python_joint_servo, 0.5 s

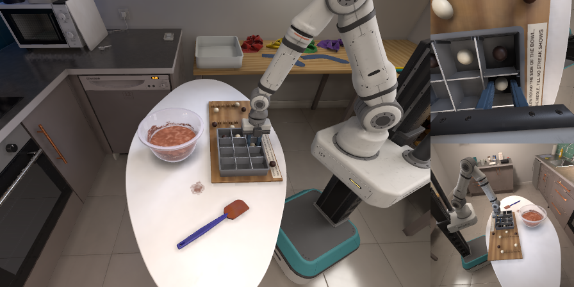R joints 37 29 131 0 20 77, 368 -234 42, -1 1 -100, -92 40 1, 31. Torso joints 532. Base. Camera 818 307 688, -32 -65 -69, -90 44 1
arm.servo_j([0.648, 0.515, 2.285, -0.005, 0.356, 1.339])
arm.gripper.move(0.031)
torso.move(0.532)
base.move(0.000, 0.000, 0.000)

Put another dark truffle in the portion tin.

arm.servo_j([0.770, 0.413, 2.229, -0.007, 0.513, 1.218])
arm.gripper.move(0.035)
base.move(0.000, 0.000, -0.001)
